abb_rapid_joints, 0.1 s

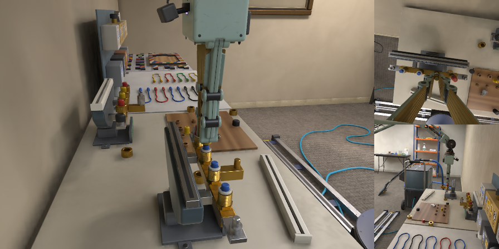R joints -12 59 64 0 57 12, 1005 207 176, 0 0 -100, 0 -100 0, 16. Torso joints 191. Base. Camera 1117 659 379, -15 -91 -39, -99 16 1
MoveAbsJ [-12.0,59.0,64.3,-0.1,56.8,12.0], vmax, fine, tool0;
g_MoveTo 15.6;
Set_torso [191.1];
Set_base [0.0,0.0,0.0];

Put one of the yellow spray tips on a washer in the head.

MoveAbsJ [-12.0,59.2,64.4,-0.1,56.5,12.0], vmax, fine, tool0;
g_MoveTo 12.1;
Set_base [0.0,-0.2,0.0];
